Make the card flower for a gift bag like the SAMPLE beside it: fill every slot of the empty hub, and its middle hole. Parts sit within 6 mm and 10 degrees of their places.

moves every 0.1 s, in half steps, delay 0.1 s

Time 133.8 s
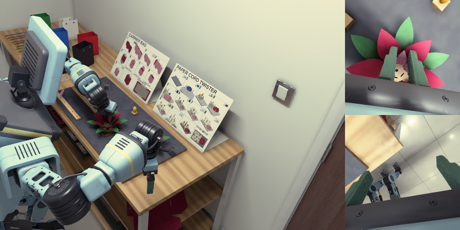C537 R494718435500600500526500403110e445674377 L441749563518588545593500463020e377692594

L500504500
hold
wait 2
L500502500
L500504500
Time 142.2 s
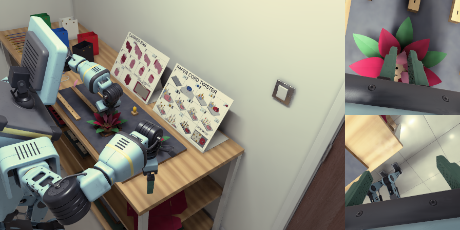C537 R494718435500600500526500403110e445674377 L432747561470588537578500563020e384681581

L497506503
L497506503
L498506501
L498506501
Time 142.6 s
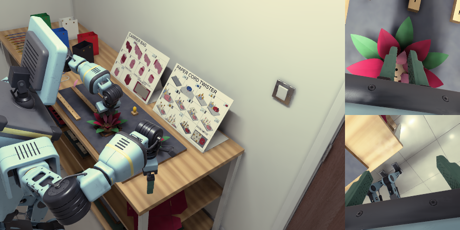C537 R494718435500600500526500403110e445674377 L432749562470588537578500563020e384682582

L500506500
hold
hold
hold
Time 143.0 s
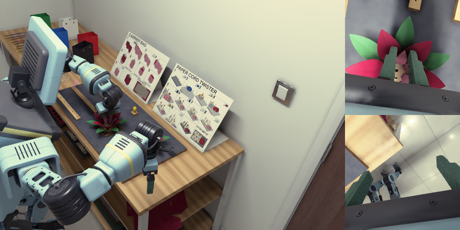C537 R494718435500600500526500403110e445674377 L431750562470588537578500563020e384683582

hold
hold
L500502500502500499507
hold
L500500500
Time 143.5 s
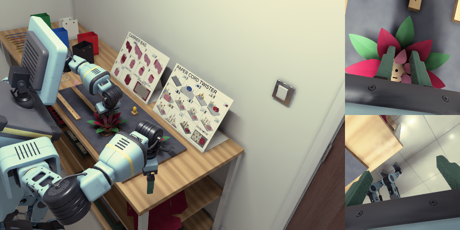C537 R494718435500600500526500403110e445674377 L431750562471588538578499563027e384683582

hold
L500496500
L498482504498502501500
L493466511498506501500
L478462533500518500500
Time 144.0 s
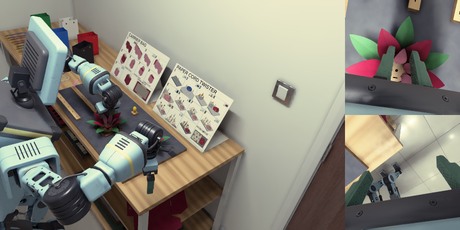C537 R494718435500600500526500403110e445674377 L431749562471588538578500562027e384682582

L461468560500532500500
L442482591499548498500
L429496609497560500500e378488591
L423502617497566500500e356500592
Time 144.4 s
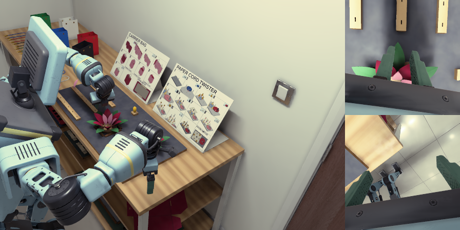C537 R494718435500600500526500403110e445675377 L424742574480588543590499543027e371678593

L422500620497568500500e341516583
L421500619496568501500e326534572
L423500617496566501500e326548552
L425502613498564501500
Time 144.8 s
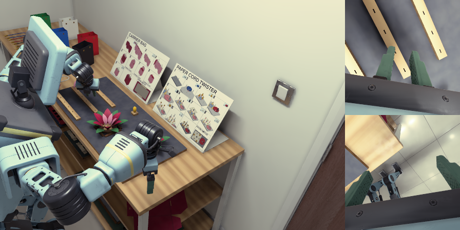C537 R494718435500600500526500403110e445674377 L407742599503590544600500494027e337681610

L427502606498562501500e341582517
L429500602498560501500e358588500
L430502601500560503500e378578486
L437504593500554503500e407560481
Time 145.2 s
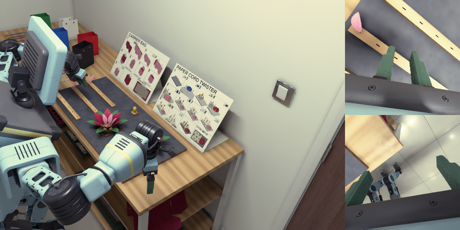C537 R494718435500600500526500403110e445675377 L392742622522591536587499450027e303697614

L445512578500546503500e432544480
L462518554501532502500
L480518526501518502500
L495514509
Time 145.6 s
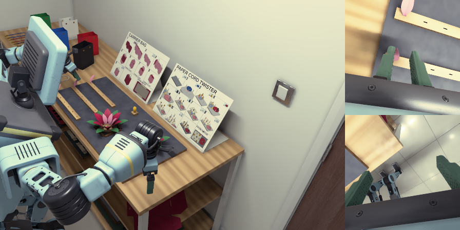C537 R494718435500600500526500403110e445675377 L380745639531591527566500425027e287707610

L500508503500502500500
hold
hold
hold
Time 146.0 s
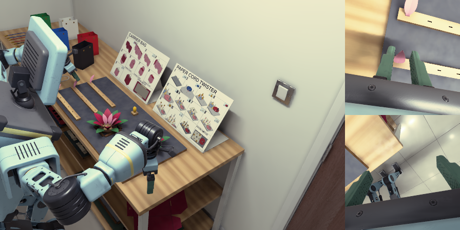C537 R494718435500600500526500403110e445674377 L379747640532591526563500422027e286708610

L500508500
L498516501
L498520501
L500518500500500500496
L500514500
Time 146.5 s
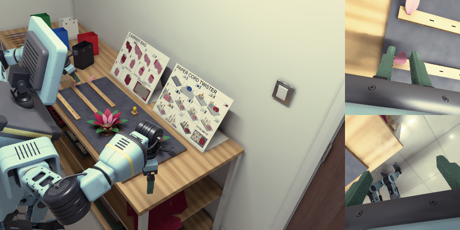C537 R494718435500600500526500403110e445674377 L379749641532591526563500422027e286708610

L500510500
hold
hold
hold
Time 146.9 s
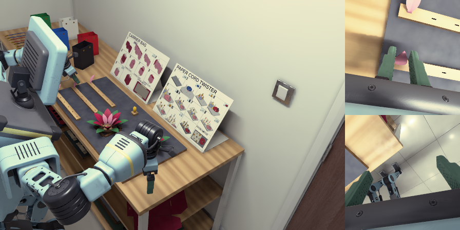C537 R494718435500600500526500403110e445674377 L379752640532591526563500422023e286709610

hold
hold
hold
L500500500500500500497
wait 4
L500494500
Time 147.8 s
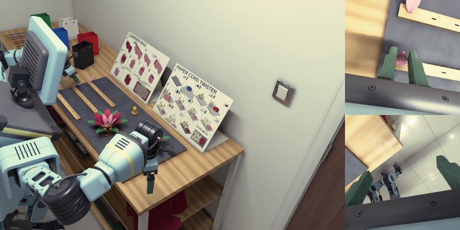C537 R494718435500600500526500403110e445674377 L379751640532591526563500422020e286709610

L500486500
L500476500
L500468500
L500472500
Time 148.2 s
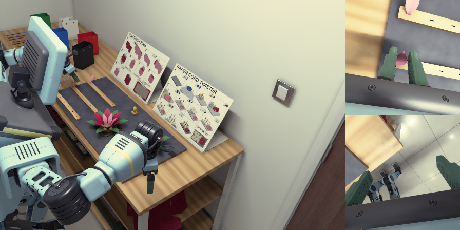C537 R494718435500600500526500403110e445674377 L379748640532591526563500422020e286708610

L500486500
hold
L500500500
hold
L504490492500492500500
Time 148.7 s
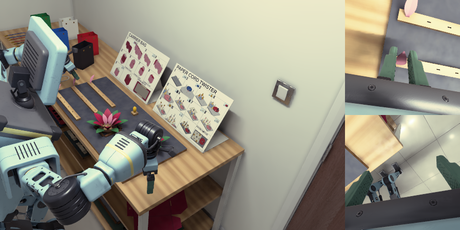C537 R494718435500600500526500403110e445674377 L379745640532591526563500422020e286707610

L514470479500480500500
L527456460500464500500
L537452441502446499500
L543454429502432499500
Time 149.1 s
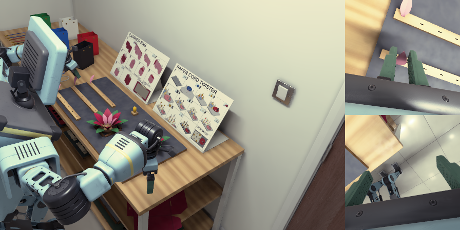C537 R494718435500600500526500403110e445674377 L383738634526591532577500436020e291705612

L545470422502428499500
L546486421502426499500e615448512
L547498418503424500500e628446502
L550500413503420500500e639448490
